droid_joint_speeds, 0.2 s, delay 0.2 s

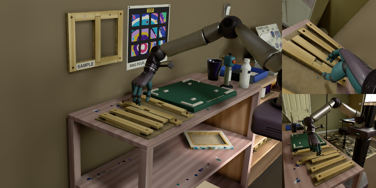R joints 15 64 35 59 7 58 -88, 664 128 60, -1 0 -100, 7 100 0, 44, tips 15 17 124, 23 76 126, 6 77 125, -10 40 67, -21 39 59. Torso joints 773. Base. Camera -258 1336 584, 58 -75 -31, -78 -62 3

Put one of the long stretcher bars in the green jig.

[0.03, 0.05, 0.00, 0.00, -0.01, -0.02, -0.05, 0.54, 0.000, 0.000, 0.000, 0.000, 0.000, 0.000, 0.000, 0.000, 0.000, 0.000, 0.000, 0.000, 0.000, 0.000, 0.000, 0.000, 0.000, 0.000, 0.00]
